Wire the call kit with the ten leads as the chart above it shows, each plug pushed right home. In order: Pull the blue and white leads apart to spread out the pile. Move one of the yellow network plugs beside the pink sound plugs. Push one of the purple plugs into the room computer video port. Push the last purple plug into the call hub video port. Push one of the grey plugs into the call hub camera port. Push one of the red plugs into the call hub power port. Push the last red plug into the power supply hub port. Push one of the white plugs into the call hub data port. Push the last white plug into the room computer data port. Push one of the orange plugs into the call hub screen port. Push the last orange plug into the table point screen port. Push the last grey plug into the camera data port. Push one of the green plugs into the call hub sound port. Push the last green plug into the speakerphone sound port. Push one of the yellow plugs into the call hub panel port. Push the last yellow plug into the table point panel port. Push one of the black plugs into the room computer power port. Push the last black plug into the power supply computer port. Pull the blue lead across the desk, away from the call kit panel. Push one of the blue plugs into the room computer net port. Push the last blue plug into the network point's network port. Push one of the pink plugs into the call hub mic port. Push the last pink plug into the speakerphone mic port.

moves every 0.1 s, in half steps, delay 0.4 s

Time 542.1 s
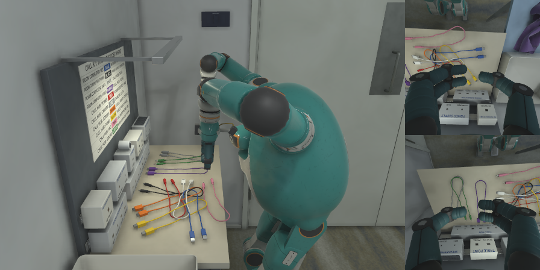C522 R501610573496600500499500400018t500482629i512517630m488517630e522561644 L500610462496600500500500400018t500519629i512483631m488483631e526544392

hold
hold
hold
hold
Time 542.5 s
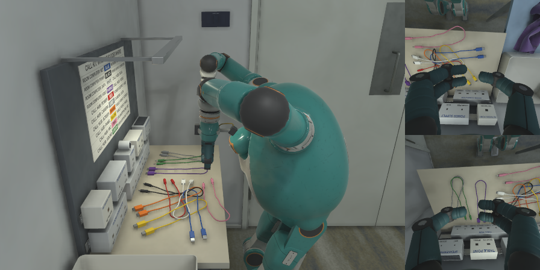C522 R501610573496600500499500400018t500482629i512517630m488517630e522561644 L500610462496600500500500400018t500519629i512483631m488483631e526544392

hold
hold
R468490500 L470492500500504500500t500503500i500497500m500497500
R434482501 L438482501500508500500
R410480499500498498500 L414480501500520498500t500502500
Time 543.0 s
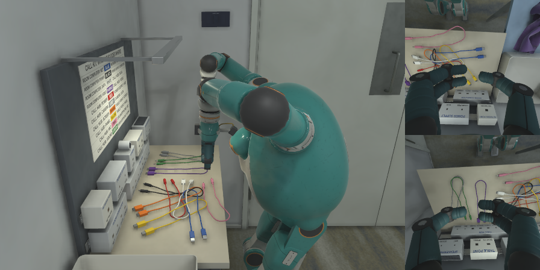C522 R501610573496600500499500400018t500482629i512517630m488517630e522561644 L500610462496600500500500400018t500519629i512483631m488483631e526544392

R404484493500496498500 L410486503498534498500
R426514469500494500500 L436522511498540500500
R460548444500494500500 L472562520500540500500e462514518
R489570430502494500500 L504586524500540500500e466518514
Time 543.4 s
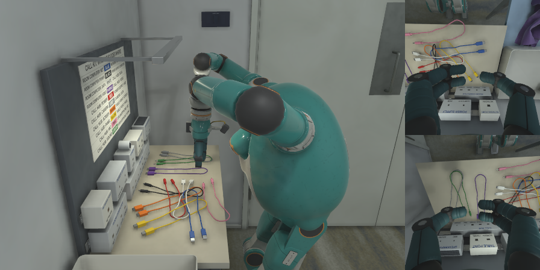C522 R492607573496600500499500400018t500482629i512517630m488517630e519562643 L492607462496600501495500400023t500521629i512481631m488481631e524544393

R509574428 L518592526500540500500
R523576428500496500500 L516596526500540498500
R531576432498494498500e458536452 L504596526500540498500
R533574432 L484594526500538500500
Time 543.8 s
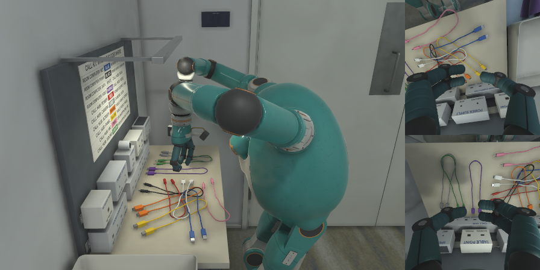C522 R479613565498600500503500400018t500482629i512517630m488517630e506568635 L481615465498600501467500406024t500521629i512480631m488480631e515546398

R535572432500496500500 L466590524500538500500
R533574432500494498500 L458588524500538500500e448546542
R525574430 L456584522500538500500e454542540
R511576430498496498500 L460572520498534500500
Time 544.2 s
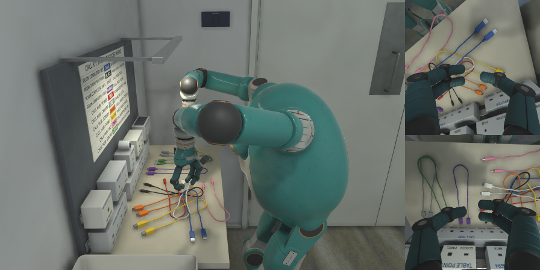C522 R484629549499600501507501400018t500482629i512517630m488517630e495576624 L483635471500600501440500420024t500521629i512480631m488480631e506553402

R497576432498496498500 L470558514498526500500
R490564440500496500500 L482532508500514502500
R490550452500496500500
R494528472
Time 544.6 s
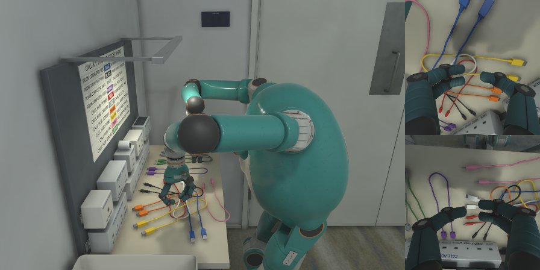C522 R490645534500600501510501401018t500482629i512517630m488517630e486586610 L474654476501600500420501440024t500521629i512480631m488480631e495563410

hold
hold
R500500502
hold
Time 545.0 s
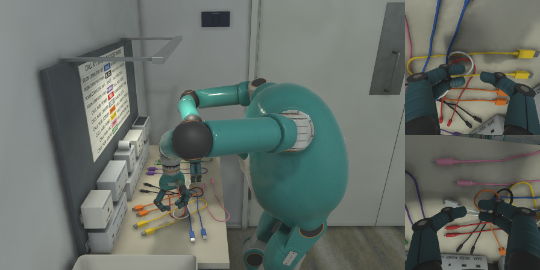C522 R488658523501600501513501401018t500482629i512517630m488517630e482596597 L470660477500600500415500447024t500521629i512480631m488480631e491568414

hold
L500500500500472500500
L500500502500444500500
L500500500500432500500
L500500500500432500500e500496502
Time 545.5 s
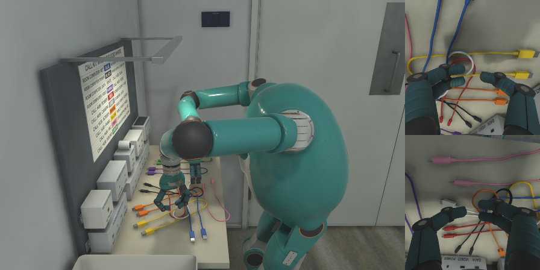C522 R488658522501600501513501401018t500482629i512517630m488517630e482597596 L470660477500600500415500447024t500521629i512480631m488480631e491568414

L498500500502432500500
L498498500502430500500
L500500498500430498500
L500500500500432500500e498498502
